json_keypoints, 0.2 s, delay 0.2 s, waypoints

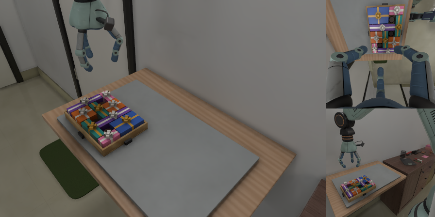R 416 269 220, 1 -3 -100, -92 40 -2, 70, tips 0 -43 147, 37 22 146, -37 21 147. Base. Camera 222 -293 528, 46 61 -64, 81 -58 2
{"arm": {"points": [414.9, 272.5, 340.1, 456.9, 250.8, 221.0, 374.5, 286.5, 219.3], "thumb": [0.0, -42.9, 146.7], "index": [37.2, 21.5, 146.5], "middle": [-37.3, 21.2, 146.6]}, "base": [0.0, 0.0, 0.000]}

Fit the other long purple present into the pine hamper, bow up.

{"done": true}
